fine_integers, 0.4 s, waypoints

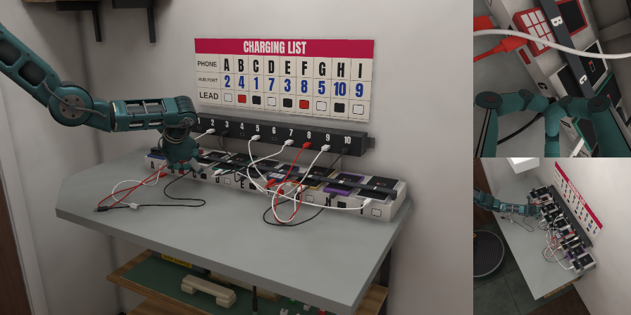R 627 90 52, 56 34 -75, 77 -55 32, 5, tips 0 -14 136, -2 -1 130, -14 8 137. Base. Camera 146 -1018 491, 46 82 -33, 87 -50 -3
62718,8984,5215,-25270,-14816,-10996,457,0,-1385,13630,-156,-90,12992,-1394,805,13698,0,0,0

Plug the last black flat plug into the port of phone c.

62729,8989,5444,-24304,-14331,-13718,0,0,-299,12842,-361,-204,12796,-194,5,12824,2,0,3
